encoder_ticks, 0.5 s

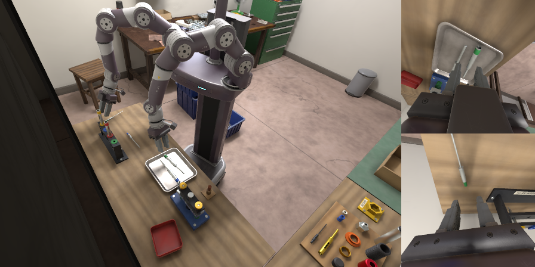R joints 44 55 31 93 -47 -29 0, 402 -416 828, 48 2 -88, -3 100 0, 36. L joints -33 42 47 72 -35 30 -24, 402 41 858, 7 30 -95, -100 1 -7, 31. Torso joints 808. Base. Camera 884 521 1625, -62 -36 -70, -57 81 9
2554,2678,2406,3105,1519,1720,2053,36,1670,2532,2580,2864,1644,2387,1772,31,808,0,0,2048

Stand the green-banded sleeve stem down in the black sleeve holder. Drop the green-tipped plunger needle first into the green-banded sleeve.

2555,2678,2406,3105,1518,1720,2053,36,1664,2621,2593,2799,1492,2497,1812,31,808,0,0,2048
